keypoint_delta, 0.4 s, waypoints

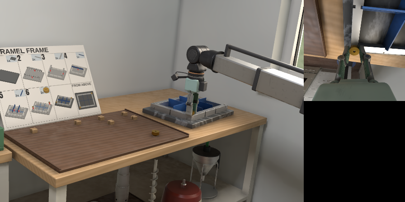R 202 456 1598, 0 100 0, 53 0 85, 27. Base. Camera 521, 2 26 97, 100 -9 0

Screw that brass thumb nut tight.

R500500500492500487508500513 B500500500
